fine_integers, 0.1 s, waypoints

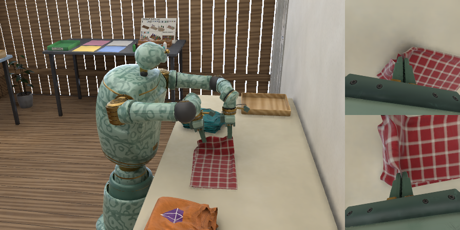R 415 31 76, 30 4 -95, 27 -96 5, 2. L 537 64 102, 5 0 -100, 27 -96 1, 2. Base. Camera 857 -1534 919, -33 85 -40, 94 35 -3
41500,3065,7580,30691,4418,4813,208,53661,6442,10190,31049,4350,755,195,0,0,0

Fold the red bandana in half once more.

42034,2706,7590,30294,4065,7974,0,53600,5713,12636,31099,4025,3638,0,8,-11,-8
